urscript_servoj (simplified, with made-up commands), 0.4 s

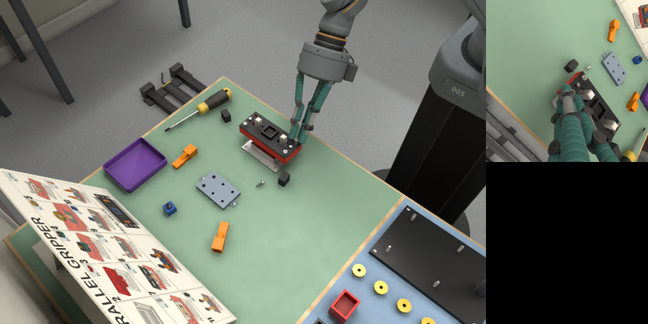R joints -23 117 51 109 -115 -54 -43, 346 -248 76, 57 16 -80, 80 9 59, 14. Torso joints 749. Base. Camera 840 80 809, -40 -41 -82, -69 73 -3
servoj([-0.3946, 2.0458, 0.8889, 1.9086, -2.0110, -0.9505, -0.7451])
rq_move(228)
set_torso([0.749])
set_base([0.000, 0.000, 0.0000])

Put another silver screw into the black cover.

servoj([-0.3962, 2.0466, 0.8945, 1.9074, -2.0083, -0.9455, -0.7513])
rq_move(234)
set_base([0.000, 0.000, -0.0001])
